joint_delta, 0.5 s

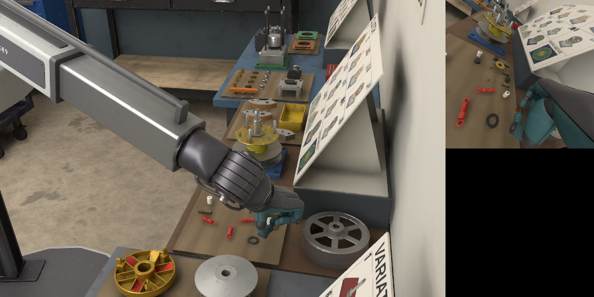R joints 34 73 260 42 -71 -95, 708 -302 36, 4 3 -100, 68 73 5, 0, tips 18 35 104, 19 60 104, 7 33 79, -8 30 72, -17 30 63. Torso joints 702. Base. Camera 625 -1052 660, -2 87 -50, 100 0 -4

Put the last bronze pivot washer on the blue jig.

R411549479471396456501t500504497i501493496m500498494r500498494l500500495 B500500500
